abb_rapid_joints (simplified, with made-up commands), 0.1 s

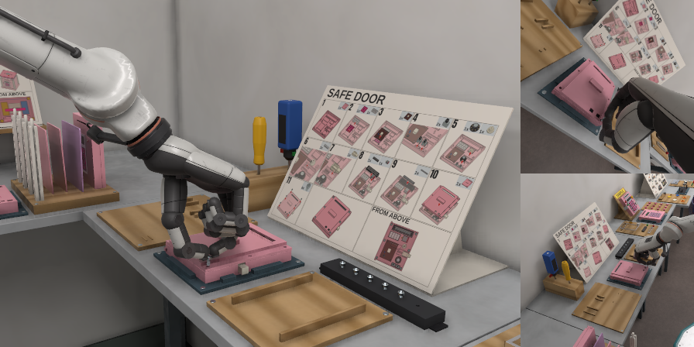R joints 65 -9 128 -20 27 -8, 255 -459 36, -18 -11 -98, 54 -84 0, 0, tips 24 55 155, 26 77 157, 9 62 100, -14 58 89, -31 56 80. Torso joints 285. Base. Camera -509 -517 362, 97 -2 -25, -2 -100 1
MoveAbsJ [65.1,-8.7,127.9,-20.0,26.7,-8.3], v10, fine, tool0;
g_MoveTo 0.0;
Set_thumb [23.9,55.1,154.9];
Set_index [26.1,77.3,157.3];
Set_middle [9.2,61.9,100.2];
Set_ring [-14.2,57.6,88.6];
Set_little [-30.5,56.0,80.5];
Set_torso [284.9];
Set_base [0.0,0.0,0.0];

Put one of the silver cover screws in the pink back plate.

MoveAbsJ [65.1,-8.5,128.3,-20.2,26.0,-7.6], v30, fine, tool0;
Set_thumb [24.1,56.3,154.0];
Set_index [26.1,76.2,156.0];
Set_middle [9.0,61.8,100.3];
Set_ring [-14.7,58.2,88.9];
Set_little [-29.7,55.9,81.2];
Set_base [0.1,0.2,0.0];
